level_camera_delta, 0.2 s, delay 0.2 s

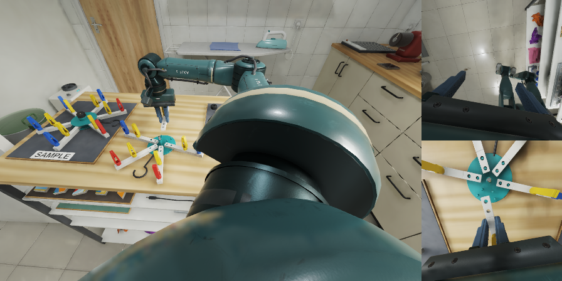R -189 391 517, -1 100 0, -100 -1 -9, 15. L -374 294 -257, 0 100 0, 43 0 90, 110. Base. Head -65 45. Camera 459, 0 70 71, 100 0 0

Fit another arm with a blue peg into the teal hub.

R481525489501489500485 L500500500
